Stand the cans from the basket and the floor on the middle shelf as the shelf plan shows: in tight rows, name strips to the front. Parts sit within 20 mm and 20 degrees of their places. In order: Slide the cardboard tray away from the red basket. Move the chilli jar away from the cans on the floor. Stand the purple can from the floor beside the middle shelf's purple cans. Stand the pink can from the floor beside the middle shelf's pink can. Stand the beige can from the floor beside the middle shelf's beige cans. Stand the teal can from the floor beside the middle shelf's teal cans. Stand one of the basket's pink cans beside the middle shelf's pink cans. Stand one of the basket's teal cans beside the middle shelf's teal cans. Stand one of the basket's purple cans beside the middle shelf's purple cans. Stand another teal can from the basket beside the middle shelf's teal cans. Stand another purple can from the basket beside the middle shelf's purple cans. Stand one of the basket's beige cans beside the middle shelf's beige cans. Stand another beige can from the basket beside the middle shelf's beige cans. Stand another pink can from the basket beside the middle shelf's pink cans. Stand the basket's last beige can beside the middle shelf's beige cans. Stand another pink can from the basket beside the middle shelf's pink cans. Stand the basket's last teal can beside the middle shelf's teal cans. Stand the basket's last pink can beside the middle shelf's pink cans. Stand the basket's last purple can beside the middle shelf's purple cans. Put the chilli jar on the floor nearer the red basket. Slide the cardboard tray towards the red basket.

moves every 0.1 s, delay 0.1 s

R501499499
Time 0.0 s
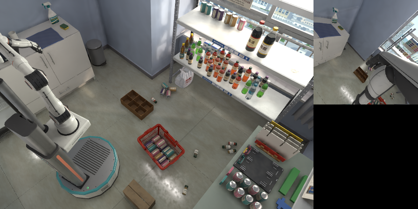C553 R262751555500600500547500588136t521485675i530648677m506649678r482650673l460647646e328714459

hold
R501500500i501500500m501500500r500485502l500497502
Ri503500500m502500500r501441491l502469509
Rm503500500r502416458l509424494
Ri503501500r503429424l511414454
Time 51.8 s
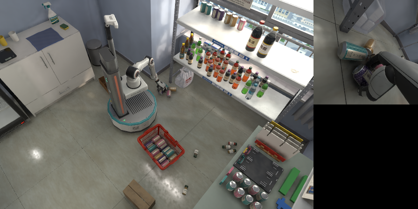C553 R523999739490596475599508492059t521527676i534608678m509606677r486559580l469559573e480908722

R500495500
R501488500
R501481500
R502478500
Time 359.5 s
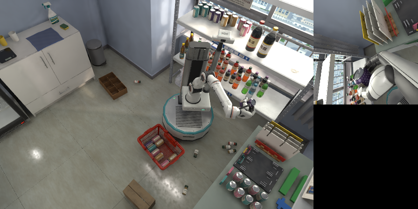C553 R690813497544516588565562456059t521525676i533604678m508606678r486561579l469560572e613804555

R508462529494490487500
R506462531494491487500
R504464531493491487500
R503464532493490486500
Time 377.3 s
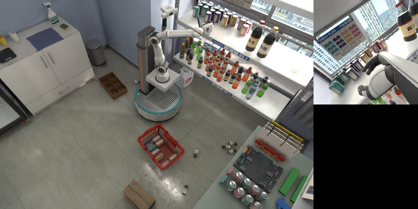C553 R621777708493535594600500508052t521529676i534603678m509603678r486557594l469555585e502797675

B517511474
B524515463
B531518454
B537520445
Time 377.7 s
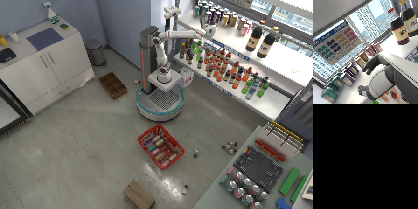C553 R633777696502535594600500498052t521529676i534603678m509603678r486557594l469555585e514797674

R500500499 B542523438
B546525432
B549527427
B552527423
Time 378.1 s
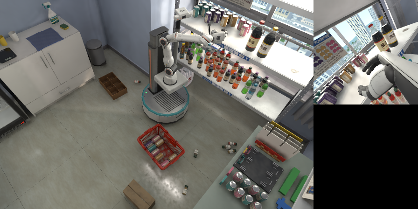C553 R655777667520535592598500479052t521529676i534603678m509603678r486557594l469555585e535797668

B553528422
B553528421
B551527424
B548526428
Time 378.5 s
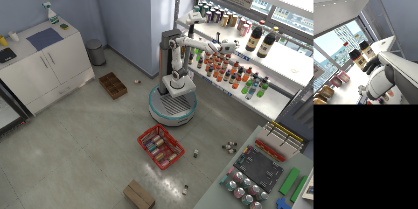C553 R674777626541535585590500457052t521529676i534603678m509603678r486557594l469555585e557797655

B546525431
B541523439
B536520447
B530517453
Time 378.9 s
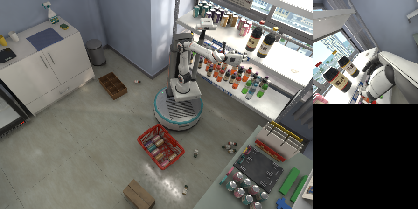C553 R682777589557535575580500440052t521529676i534603678m509603678r486557594l469555585e572797642

B523513464
B516510475
B509506486
hold
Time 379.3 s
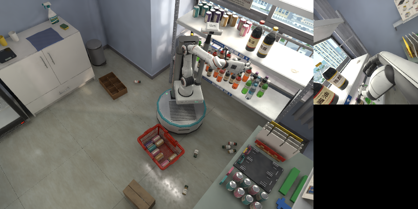C553 R683777570564534569573500432052t521529676i534603678m509603678r486557594l469555585e578797635

hold
hold
hold
hold
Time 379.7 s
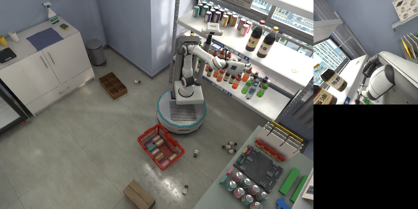C553 R683777570564535568573500432052t521529676i534603678m509603678r486557594l469555585e578797635

R499501500
R499505500e500506500
R499512500e500514500
R499520500e500519500
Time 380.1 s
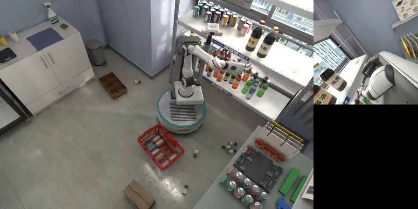C553 R683780570564535568573500432052t521529676i534603678m509603678r486557594l469555585e578800636

R499525500e499521501
R499524500e500521501
R499521500e500521500
R499520500e500521499
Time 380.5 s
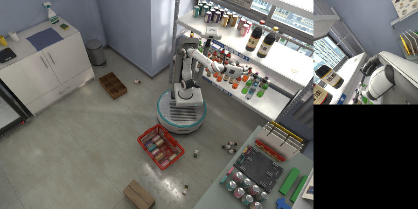C553 R683791570564534568573500432052t521529676i534603678m509603678r486557594l469555585e578809636

R499520500e500520499
R499521500e500520500
R499518500e500519499
R499517500e500519499
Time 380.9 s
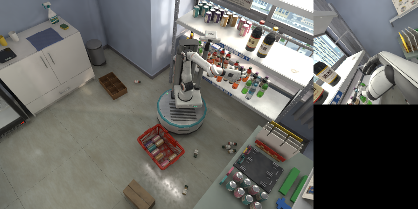C553 R683800570564534568573500432052t521529676i534603678m509603678r486557594l469555585e578818636

R499513500e501519498
R499506500e501512498
hold
hold
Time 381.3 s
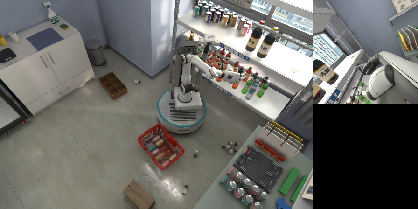C553 R683803570564535568573500432052t521529676i534603678m509603678r486557594l469555585e578823635

hold
hold
R500505491502502502500t500498500i500502500m500502500
R501512481505504505500t500493500i500508500m500507500
R500521472508505507500t500488500i500513500m500513500
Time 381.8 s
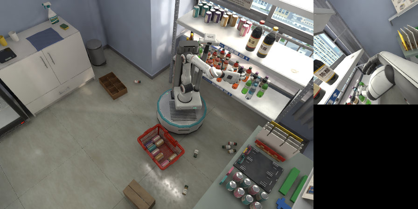C553 R683805567565535568571503430054t521529676i534604678m509605678r486557594l469555585e579823634

R499526466510507508500
R498529462511508510500
R497530463511508510500
R495531464511508510500t500499500
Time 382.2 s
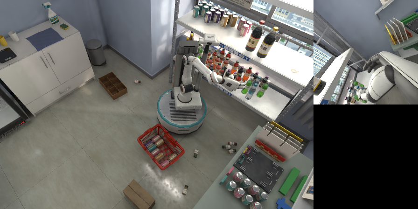C553 R683816552567533566562524425077t521518676i534616678m509617678r486557594l469555585e583821626

R494531465511509510500
R493531466511509510500
R491532467511509510500
R489534468511509510500
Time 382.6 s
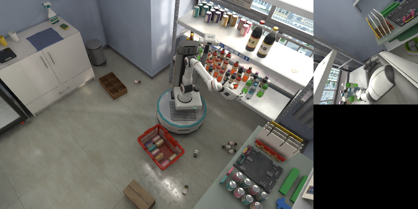C553 R680830536571531563547545424078t521517676i534616678m509617678r486557594l469555585e586821617

R487534469510509510500
R486534470510509510500
R485534470510510510500
R484535472510510510500
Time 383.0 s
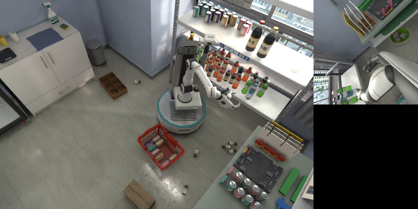C553 R675846522575532558528564428078t521517676i534616678m509617678r486557594l469555585e588821609

R482535474510510510500
R481536474510510510500
R480535476510510510500
R478536477510510510500
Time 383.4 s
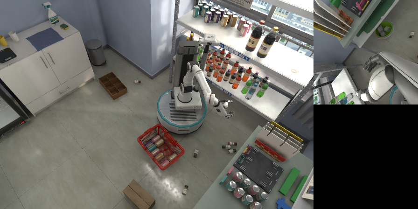C553 R667862510579534551508578437078t521517676i534616678m509617678r486557594l469555585e590822600

R477535478510510510500
R477535480510510510500
R475536481510510510500
R473537482510510510500
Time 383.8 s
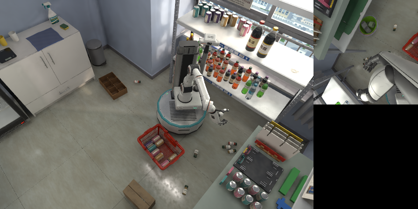C553 R657878500581538545487586451078t521517676i534616678m509617678r486557594l469555585e590824592

R473537483509510510500
R472537484509511511500
R471536486509510511500
R469536488509510511500
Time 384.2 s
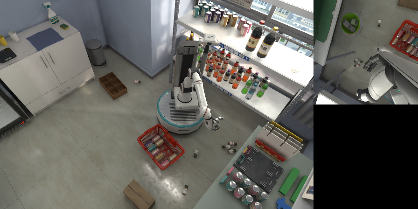C553 R645895492582544538467589469078t521517676i534616678m509617678r486557594l469555585e590827583

R469535489509511510500
R469535490509511510500
R467536492509510511500
R467535494508510511500
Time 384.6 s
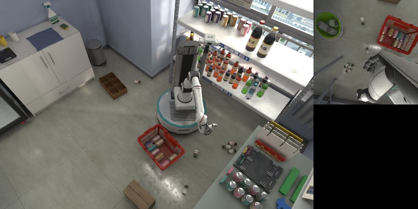C553 R631912486580551531450586489078t521517676i534616678m509617678r486557594l469555585e588831575

R466535494508510512500
R466534496508510512500
R464535497508510512500
R463534498508510511500
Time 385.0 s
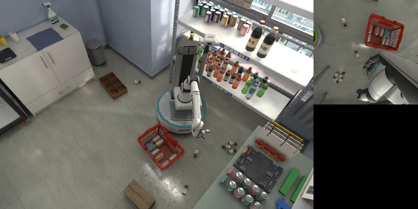C553 R615928483576560526436576509078t521517676i534616678m509617678r486557594l469555585e586835567

R463535500508510512500
R463535501507510512500
R463533502507510512500
R462533504507510513500
